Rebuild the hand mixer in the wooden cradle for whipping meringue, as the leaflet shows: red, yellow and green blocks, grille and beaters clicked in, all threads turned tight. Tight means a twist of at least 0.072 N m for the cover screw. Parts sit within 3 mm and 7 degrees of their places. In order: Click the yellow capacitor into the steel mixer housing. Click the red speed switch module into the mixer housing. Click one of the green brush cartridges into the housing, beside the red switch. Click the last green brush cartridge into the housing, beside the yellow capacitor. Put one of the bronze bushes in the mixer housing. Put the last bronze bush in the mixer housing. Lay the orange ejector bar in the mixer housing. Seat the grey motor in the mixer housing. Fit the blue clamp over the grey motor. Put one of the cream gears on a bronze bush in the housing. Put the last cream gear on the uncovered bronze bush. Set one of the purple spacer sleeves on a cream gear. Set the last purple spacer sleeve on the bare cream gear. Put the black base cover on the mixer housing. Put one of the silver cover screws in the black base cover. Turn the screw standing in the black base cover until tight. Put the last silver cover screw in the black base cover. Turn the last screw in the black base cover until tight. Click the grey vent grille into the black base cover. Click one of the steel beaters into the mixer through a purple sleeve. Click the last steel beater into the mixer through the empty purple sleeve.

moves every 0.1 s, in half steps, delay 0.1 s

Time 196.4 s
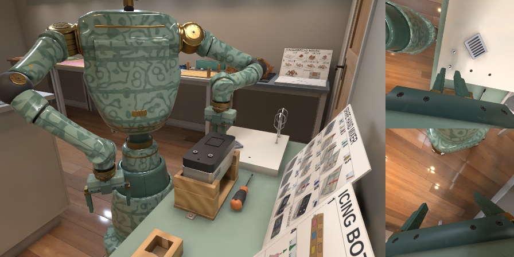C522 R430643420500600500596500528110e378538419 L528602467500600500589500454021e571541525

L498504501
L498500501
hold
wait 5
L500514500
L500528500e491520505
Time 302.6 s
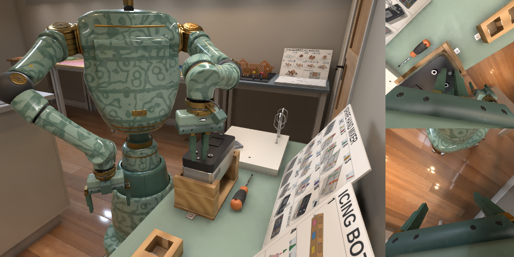C522 R430643420500600500596500528110e378538419 L506578393499600500415499447018e532533459

L500498500502396499500
L501500502500396500500
L501498502500396500500
L498498501503396500500
L498498501503396500500
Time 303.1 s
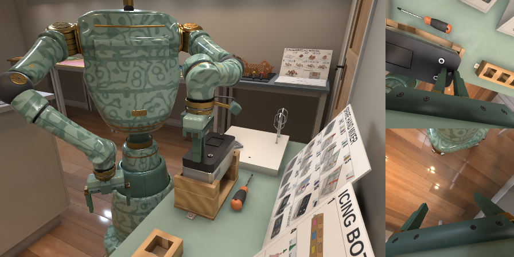C522 R430643420500600500596500528110e378538419 L506578393500600500486500401018e533530459

L500498500502396499500
L500498500500398500500
L501500502500398500500
L501498502500396500500
L500498500503396500500
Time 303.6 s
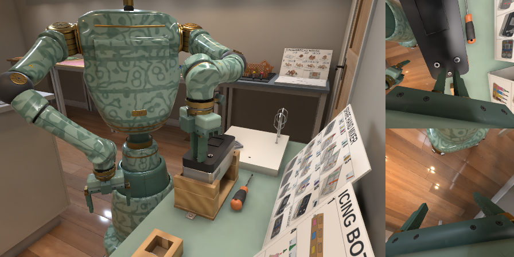C522 R430643420500600500596500528110e378538419 L506578392500600500579500439018e535526459

L498498501501396502500
L498498501500420500500
L501500502500460500500
hold
hold
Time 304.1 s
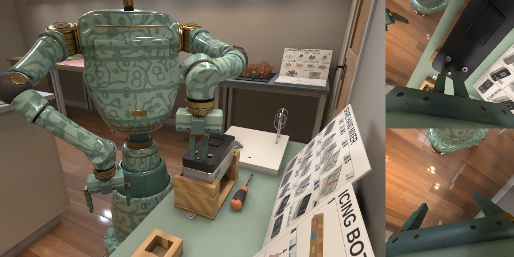C522 R430643420500600500596500528110e378538419 L506579392499600500600501491018e535524458

L498498501
L498498501500500500482
hold
hold
hold
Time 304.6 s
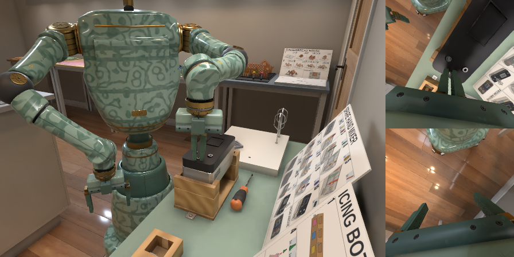C522 R430643420500600500596500528110e378538419 L506578392499600500600501491007e535524458

L500500500500526500500
L500500500500568500500
L500500500500598500500
L500500500497608500500
L500500500497610500500
